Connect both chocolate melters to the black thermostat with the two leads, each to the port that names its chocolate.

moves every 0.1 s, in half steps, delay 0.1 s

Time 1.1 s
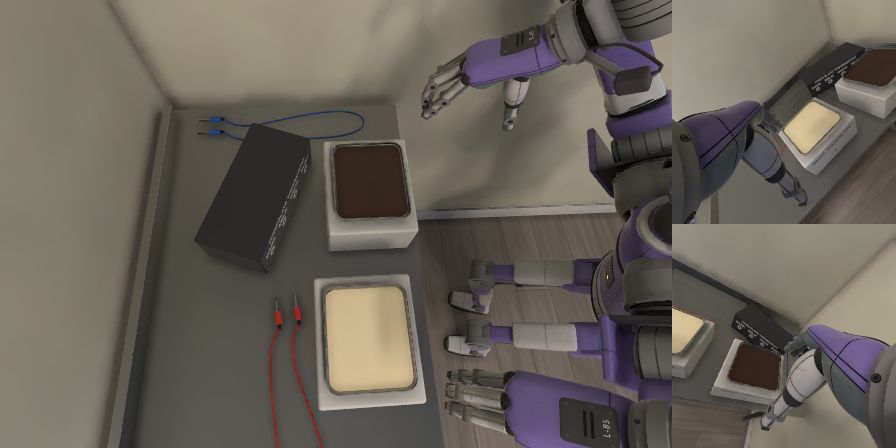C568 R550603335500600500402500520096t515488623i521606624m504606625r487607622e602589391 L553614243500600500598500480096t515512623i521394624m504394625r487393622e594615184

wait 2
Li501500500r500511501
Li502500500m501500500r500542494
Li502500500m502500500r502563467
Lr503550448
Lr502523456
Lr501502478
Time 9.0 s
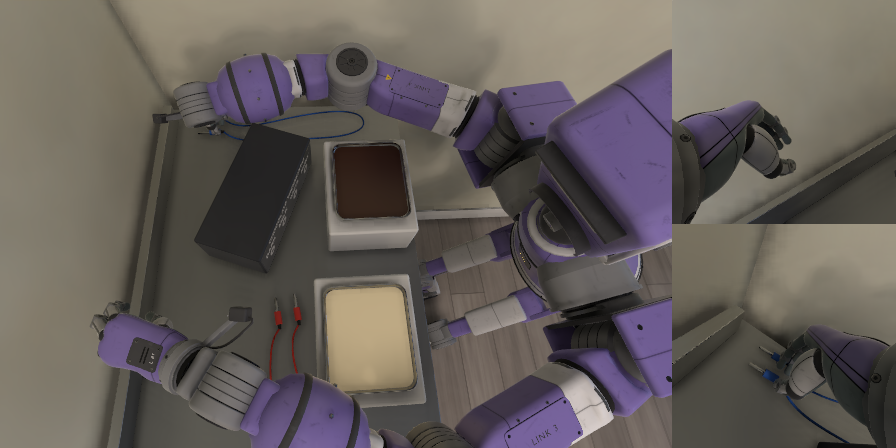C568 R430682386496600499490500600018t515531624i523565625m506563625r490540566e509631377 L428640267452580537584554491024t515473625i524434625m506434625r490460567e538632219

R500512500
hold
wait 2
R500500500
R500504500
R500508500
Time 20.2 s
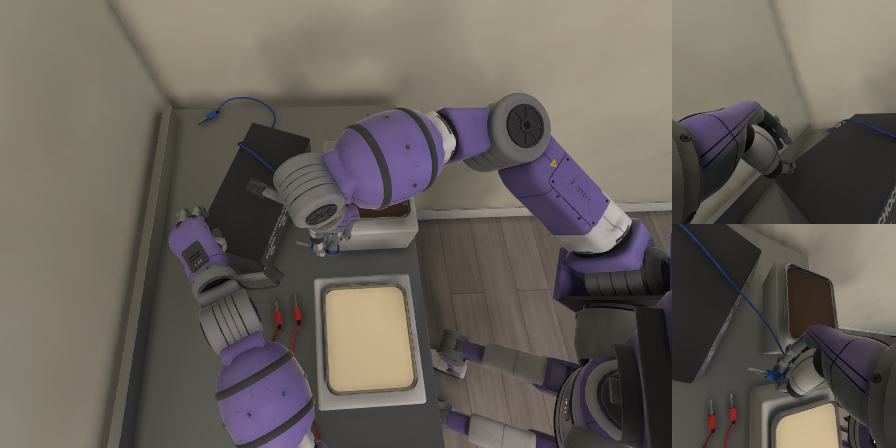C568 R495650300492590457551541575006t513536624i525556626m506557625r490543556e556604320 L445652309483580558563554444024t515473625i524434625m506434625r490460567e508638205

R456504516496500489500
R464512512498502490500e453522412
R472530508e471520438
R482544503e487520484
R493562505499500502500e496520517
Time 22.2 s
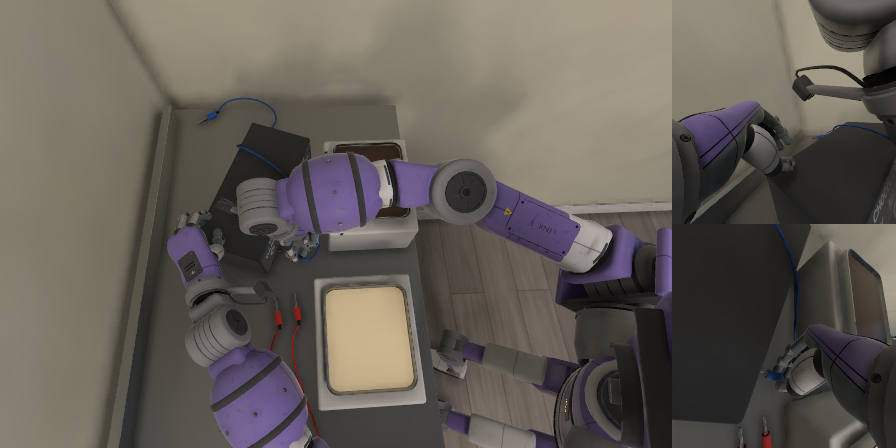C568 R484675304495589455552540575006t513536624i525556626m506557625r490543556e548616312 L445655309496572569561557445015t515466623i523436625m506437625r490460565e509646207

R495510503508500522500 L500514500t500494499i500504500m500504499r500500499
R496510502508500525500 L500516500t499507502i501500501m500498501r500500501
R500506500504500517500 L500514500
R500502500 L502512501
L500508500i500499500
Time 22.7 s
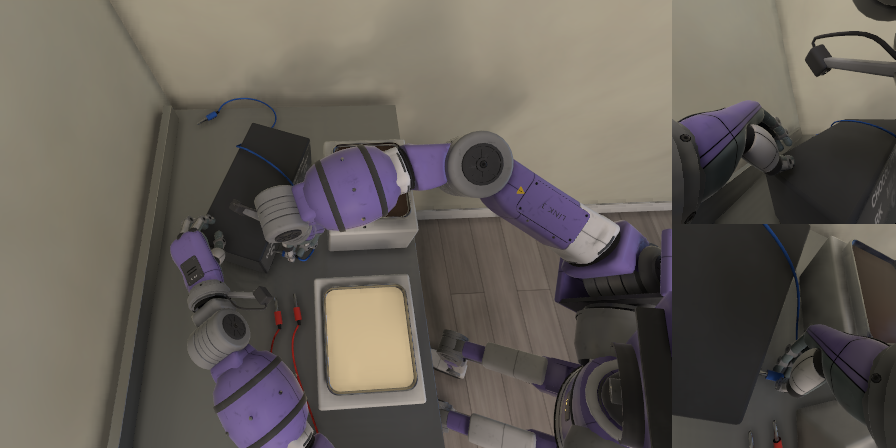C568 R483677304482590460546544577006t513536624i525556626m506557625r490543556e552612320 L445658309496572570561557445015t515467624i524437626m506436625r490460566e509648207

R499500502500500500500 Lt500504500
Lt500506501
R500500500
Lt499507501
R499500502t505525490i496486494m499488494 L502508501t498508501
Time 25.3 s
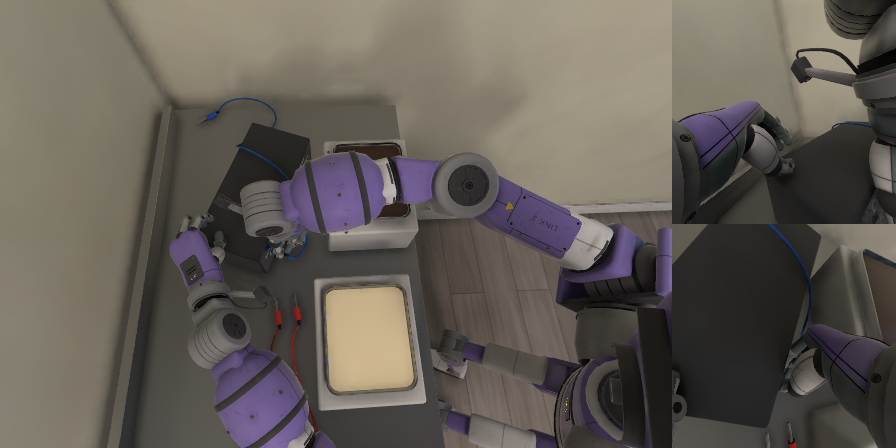C568 R476676306481589460547544577005t510535624i524555626m506556625r490543557e548617314 L445657310495570571560559446024t513475625i524436626m506436625r490460566e509649207

L500514497t498521500
Ri499495498r500499503 Lt499519500
L499502502500500500500t499517500
Lt498515500
Lt499512500
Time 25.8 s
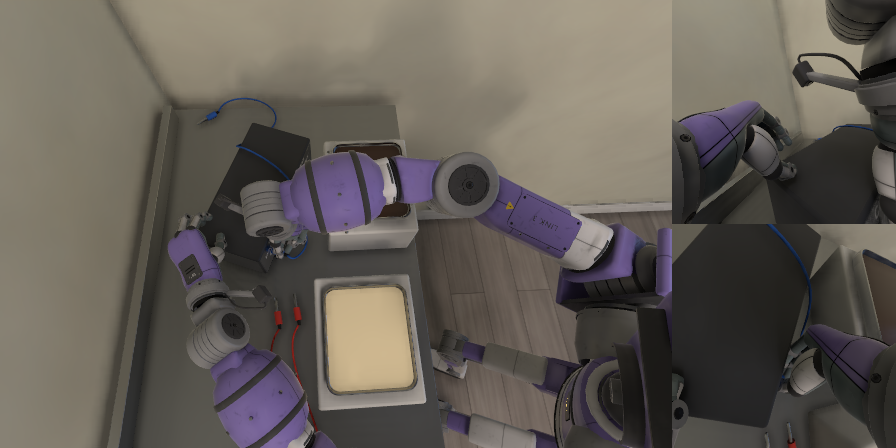C568 R476676306481589460546544577005t511535624i524555626m506556625r490541561e548617314 L444656310494570571560559447030t513481625i524436626m506436625r490460566e510648208

Lt500507500
Lt500504501
L500500500500500500500t500502501
Lt501500500
Lt501497500
L497502500t501494499
Rt505509498 Lt501493499i500498500m500498500
Rt502504499i499497499m500498499 Lt501494499m500497500
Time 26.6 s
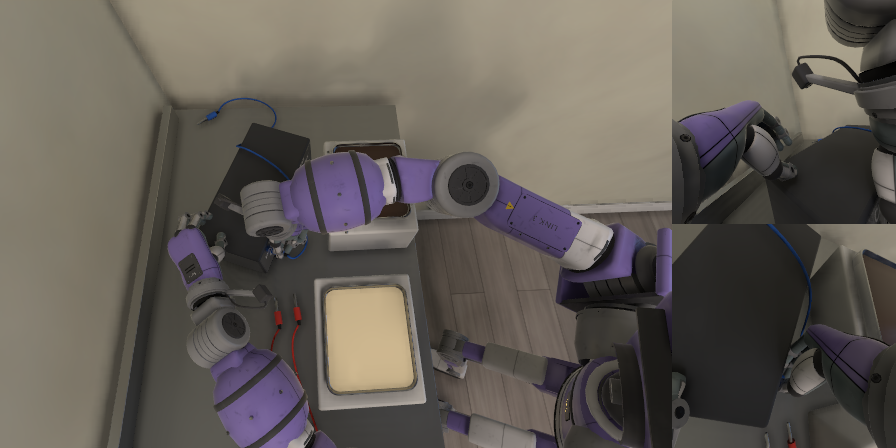C568 R476676306481589460546544577005t511535624i524555626m506556625r490541561e548617314 L444656310494570571560560447027t514478625i524436626m506436625r490460566e510648208

Rt500499500i500501500m500501500 Li500498500m500498500
hold
Rt500499500i500502500m500502500
Rt501498500i500502500m500503500
Rt501497500i500504500m500504500
Rt503492500i500510500m500509500r500499502
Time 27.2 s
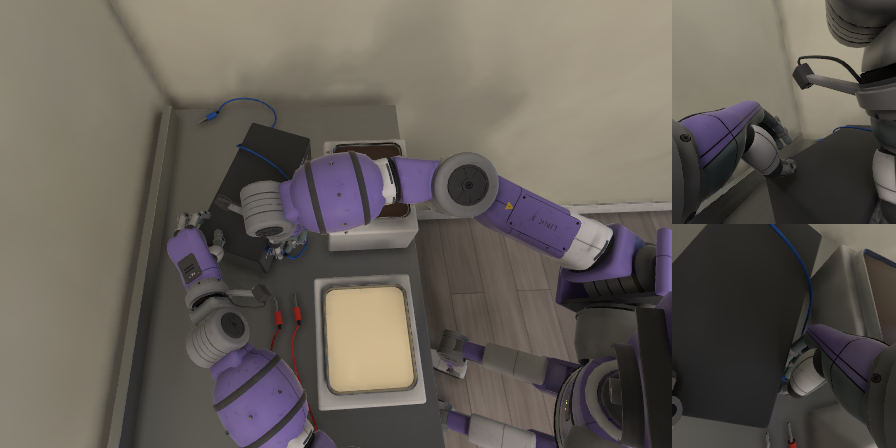C568 R476677306481589460547544577011t510532625i524558626m506559625r490541561e548617314 L444656310494570571560559447024t515473624i524434626m506434625r490460566e510648208

Rt503488500i499514500m500513500r500499503
Rt503485500i499517500m500516500r500499503
Rt502484500i500517500m500516500r500500503
Rt501483500i500517500m500517500
Rt501483500i500517500m500517500
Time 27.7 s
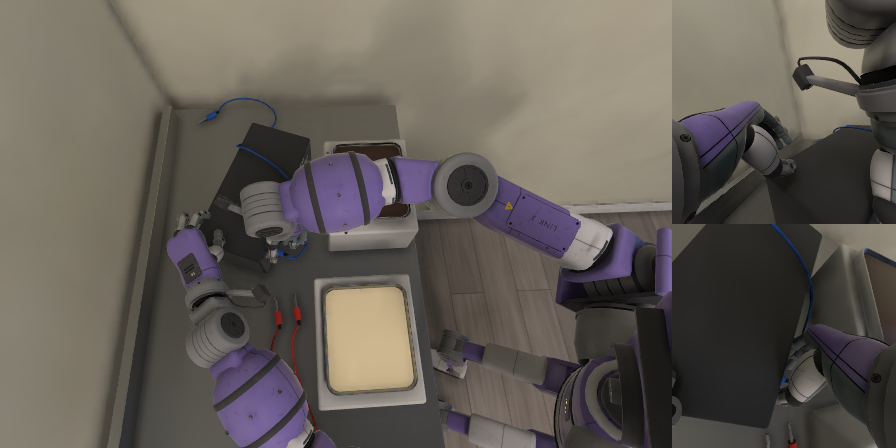C568 R476677306481589460547544577052t514513625i524580626m506580625r490540565e548617314 L444656310494570571560560447024t515473624i524434626m506434625r490460566e510648208

Rt501484500i500515499m500516500
Rt500490500i500510499
hold
hold
R503488503 L501492496497500497500
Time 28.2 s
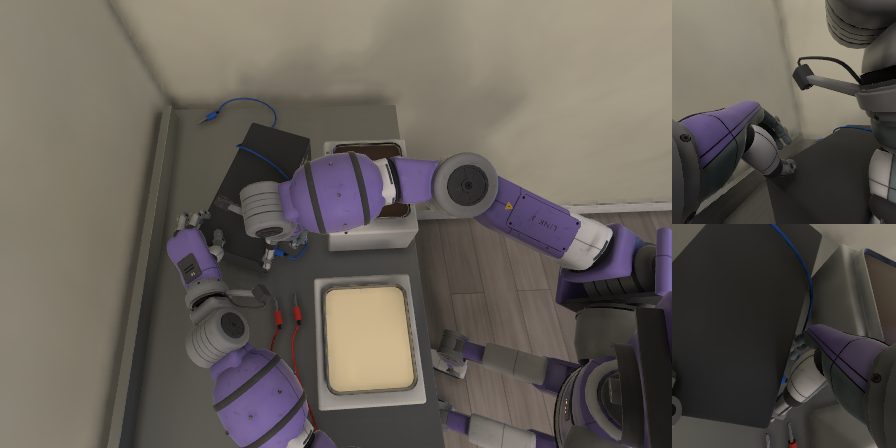C568 R476677306481589460547544577089t515495625i524598625m506598625r490540566e548617314 L444656310494570571560559447024t515473624i524434626m506434625r490460566e510648208

R506468505 L503482490
R515442504 L498468465
R527422502 L492460431
R537410496 L483456404
R540408492e538440520 L484462396500502500500
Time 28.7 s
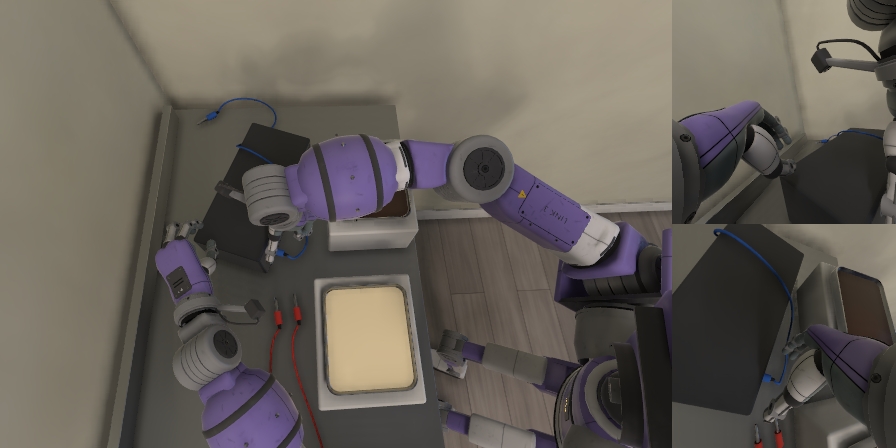C568 R481662307481590460546544577089t514495625i524598625m506598625r490540566e553608318 L443648297495571570561558446024t515473624i524434626m506434625r490460566e508645197

R540408489500500500500e535442514 L482464395
R541406487e534446509 L482466395
R536422491e529458506 L487468409
R526440493 L489476431
R515466497 L493486458
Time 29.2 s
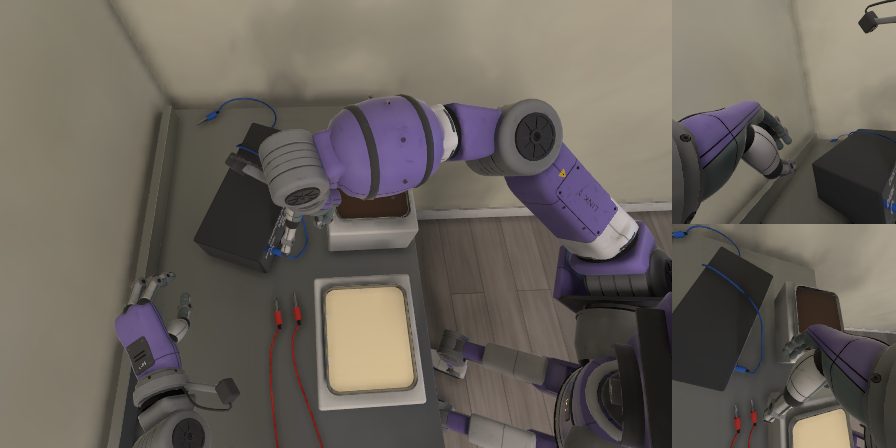C568 R490641304480590460546544577089t514495625i524598625m506598625r490540566e560596320 L439640274495571571560558446024t515473624i524434626m506434625r490460566e508644181

R507486498
hold
R500500500
L500500500
B500499501
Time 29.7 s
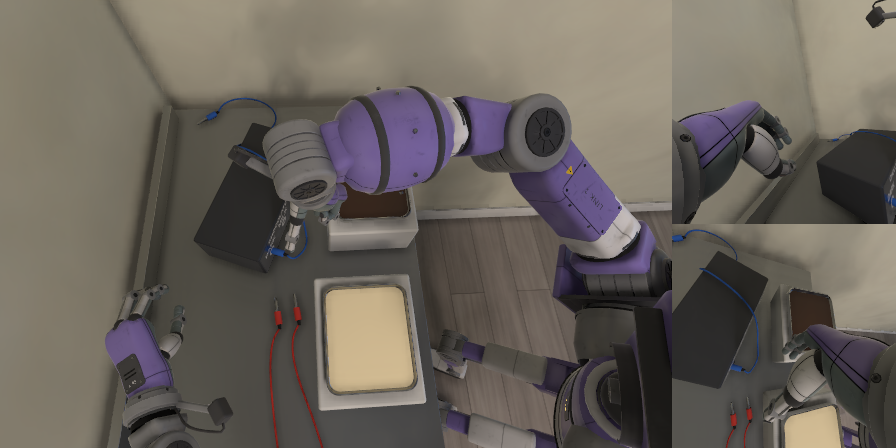C568 R491639304480590460547544577089t514495625i524598625m506598625r490540566e561595320 L439639272495571570560558445024t515473624i524434626m506434625r490460566e508644180

B501496504
B502491507
B503486511
B504482514
B505478518
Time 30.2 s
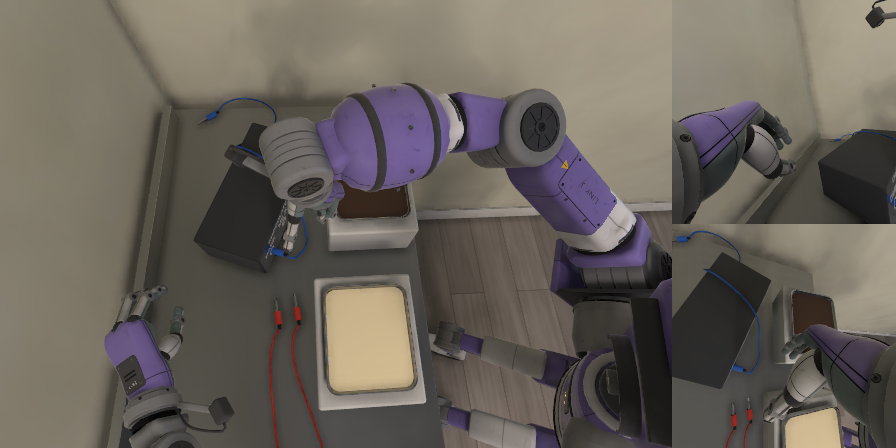C568 R490639305482590460545544578089t514495625i524598625m506598625r490540566e560595322 L438639271494571570562558447024t515473624i524434626m506434625r490460566e510644181

B506475521
B507472524
B508469527
B508465529
B509463531
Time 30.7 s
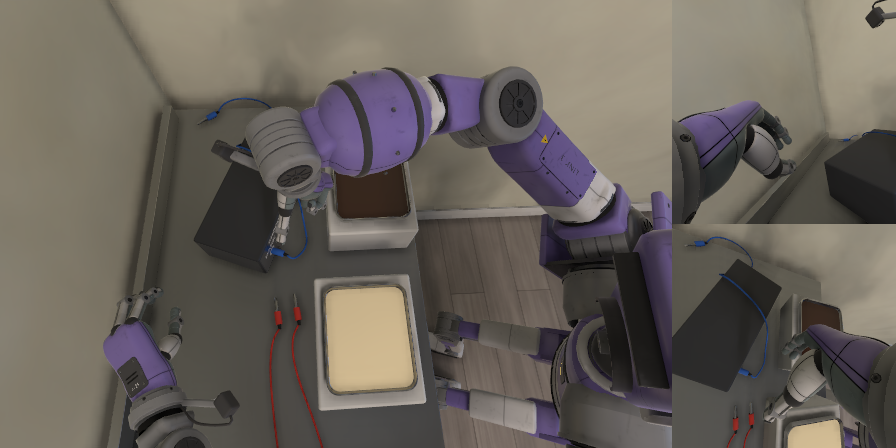C568 R485639308485590458537544582089t514495625i524598625m506598625r490540566e552595333 L437639270487571570566558453024t515473624i524434626m506434625r490460566e517644187

B509462531
B510461533
B510459534
B510460534
B510460533
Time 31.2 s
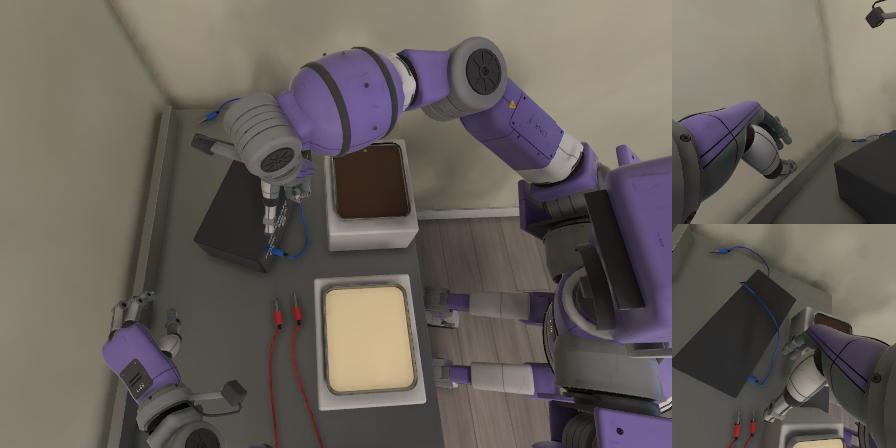C568 R480639313490590457529544585089t514495625i524598625m506598625r490540566e545595342 L436639270480571568571558460024t515473624i524434626m506434625r490460566e523644194

B510461533
B509463531
B508465529
B508467527
B507470525
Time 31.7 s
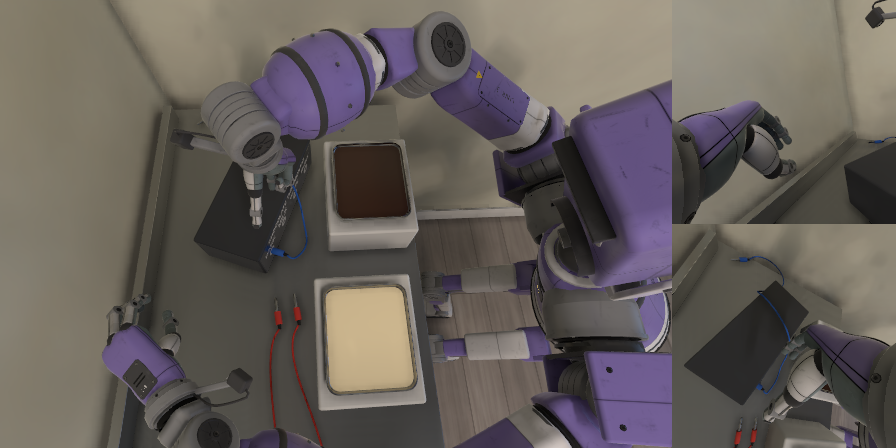C568 R473639316495590456519544588089t514495625i524598625m506598625r490540566e534595353 L434639268473571565575558468024t515473624i524434626m506434625r490460566e530644204

B507473523
B505477520
B505480517
B503484513
B503489509
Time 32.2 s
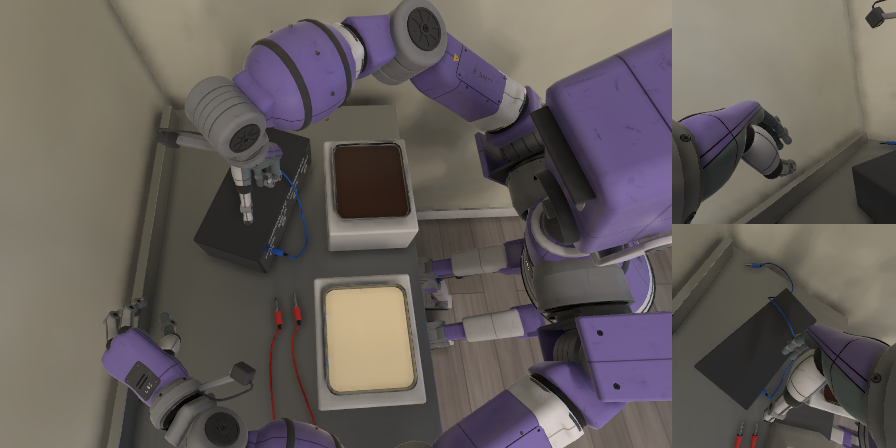C568 R468639318498590455512544589089t514495625i524598625m506598625r490540566e526595361 L433639267468571563577558474024t515473624i524434626m506434625r490460566e534644211

B501493505
hold
hold
hold
hold
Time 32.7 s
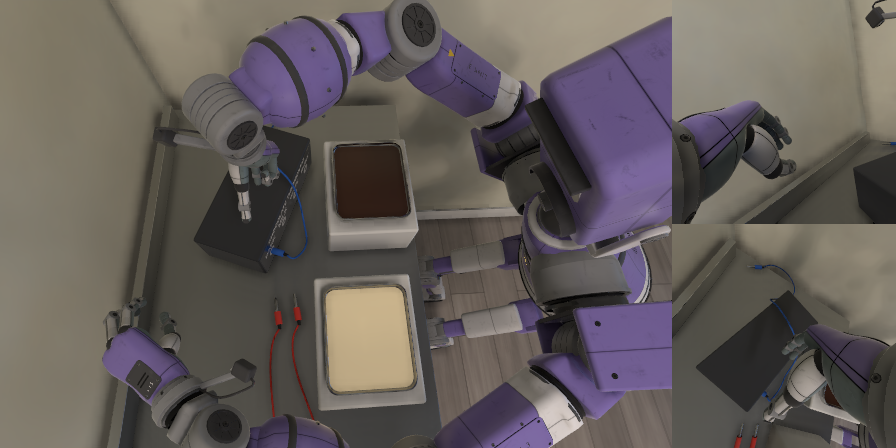C568 R468639318499590455511544589089t514495625i524598625m506598625r490540566e525595362 L433639267467571563577558475024t515473624i524434626m506434625r490460566e534644212

hold
hold
R490506518503494500500 L504500508498494496500
R480512540507488501500 L508500519495488493500
R465522567512482502500 L514498537492480488500
R457526584516478503500 L519498549488474483500
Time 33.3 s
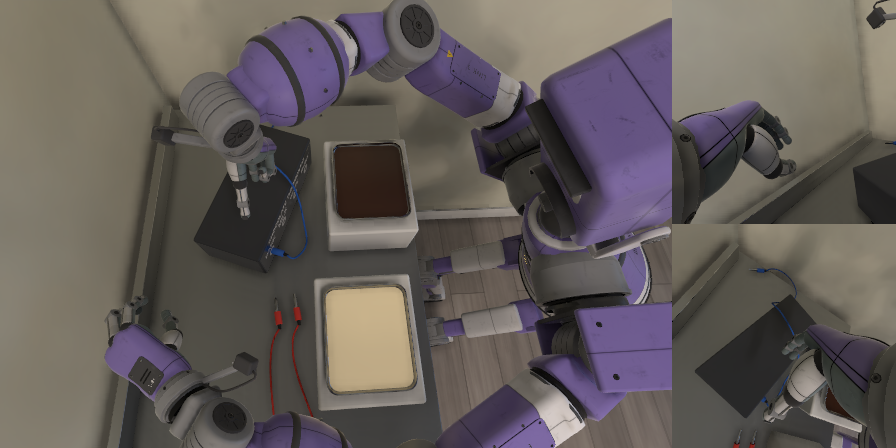C568 R465641324501591458506542591089t514495625i524598625m506598625r490540566e524597364 L434639270466573559581555478024t515473624i524434626m506434625r490460566e535641210

R451532594517474504500 L524498556488470480500
R453532596516472505500e496516527 L523498557489468478500
R453532596516472505500e498514527 L521498559489466476500
R450532599518472507500e498518527 L522496562490464474500
R451532597516474508500e500518528 L521496559492464475500
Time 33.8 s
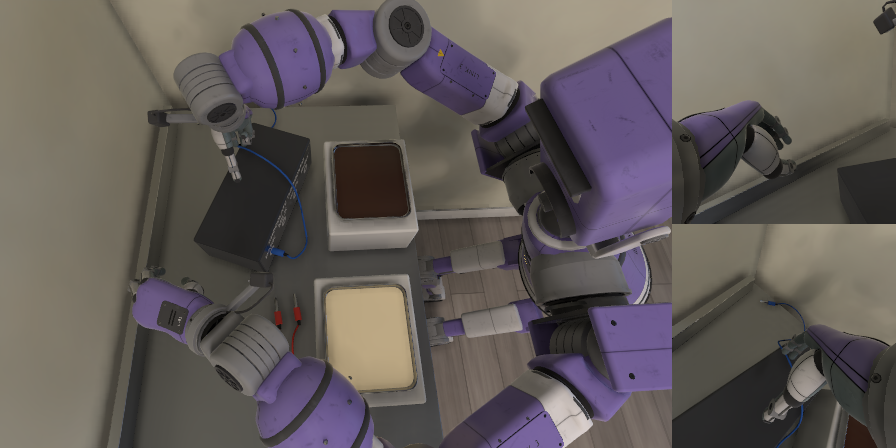C568 R453649348506596472483528594089t514495625i524598625m506598625r490540566e523601370 L440639284467585542593537497024t515473624i524434626m506434625r490460566e531630216

R451532597515474510500 L523496560493466474500
R453530596515474510500 L521496559493466474500
R452532593515472510500 L523500560494468472500
R452536593514472511500 L522500562496468473500
R454542594514472511500 L520500561497468472500e486462589
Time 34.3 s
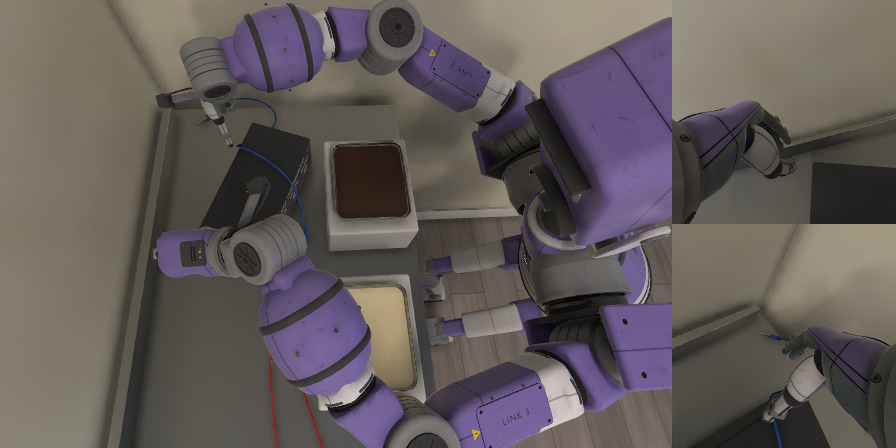C568 R441657374504599487459513590089t514495625i524598625m506598625r490540566e523608378 L446639298478593529596515525024t515473624i524434626m506434625r490460566e524621236

R455544593513474513500e502542535 L520498558499470473500e489460592
R457544587513476513500 L518498554499472476500
R469548563508482509500 L515502541501478480500
R478538536504488508500 L512496530500484487500
R491528514 L507500514501492493500
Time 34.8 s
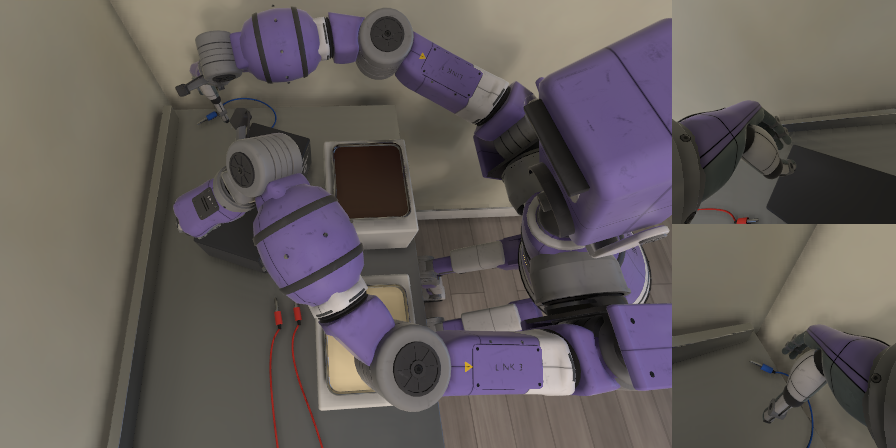C568 R431667394498600496441502581089t514495625i524598625m506598625r490540566e523617383 L451639311490596525589497546024t515473624i524434626m506434625r490460566e523615253

hold
hold
hold
hold
R497526500500496500500t501501500i500497500m500498500
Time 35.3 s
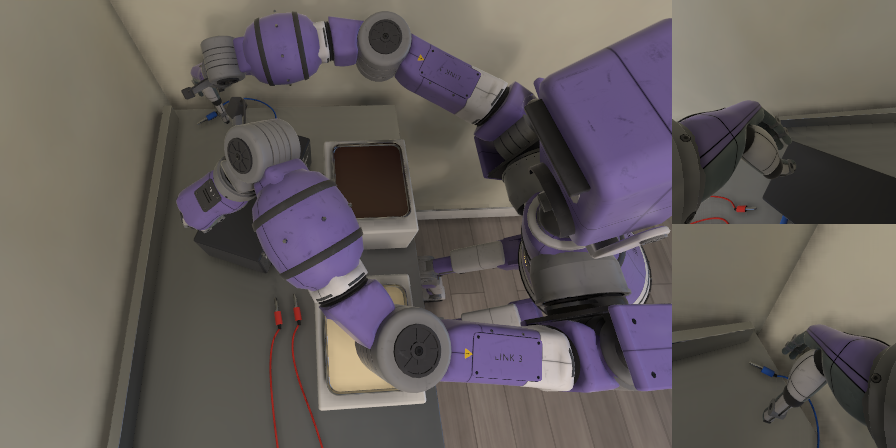C568 R430671395496600497440500580089t514495625i524598625m506598625r490540566e523619385 L451639313493597525587494549024t515473624i524434626m506434625r490460566e523614257

R497550500500492500500t501503500i500496500m500496500
R497564500500492500500
R499556502500494500500t500503500
R500542500t500505501i500496501m500497500r500500499
R500526500t500500499i499500500m500499500r500499500
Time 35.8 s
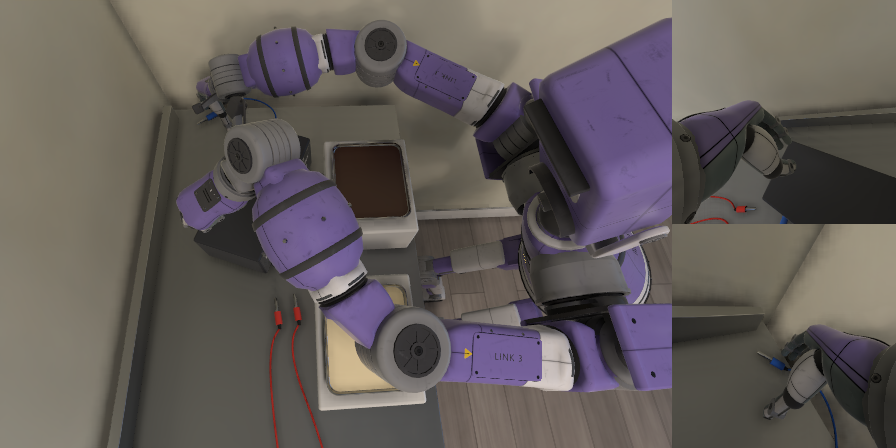C568 R430683396496600497435500576079t515499625i524594626m506594625r490540566e523625386 L451639313493597525587494549024t515473624i524434626m506434625r490460566e523614257

R500512500t500504500i500497500m500497500r500500499
Rt500514500i500493500m500493499r500500498
Rt500499500i500502500m500501500r500500501
Rm500503500r500500501
Rt500490499m500506501
